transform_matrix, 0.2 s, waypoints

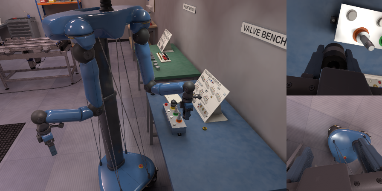R 44 -512 153, 0 0 -100, -99 12 0, 94. L 460 243 161, 0 0 -100, -78 63 0, 42. Base. Camera 985 -688 959, -60 61 -52, 72 69 -3
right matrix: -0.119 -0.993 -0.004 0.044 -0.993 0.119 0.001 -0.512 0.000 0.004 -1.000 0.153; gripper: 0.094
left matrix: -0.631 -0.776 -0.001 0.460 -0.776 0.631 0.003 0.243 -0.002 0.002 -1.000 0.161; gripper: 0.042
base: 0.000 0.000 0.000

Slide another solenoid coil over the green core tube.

right matrix: -0.119 -0.993 -0.003 0.043 -0.993 0.119 0.001 -0.513 -0.001 0.003 -1.000 0.152
left matrix: -0.631 -0.776 0.000 0.459 -0.776 0.631 0.005 0.242 -0.004 0.003 -1.000 0.162; gripper: 0.032
base: -0.039 -0.037 0.217
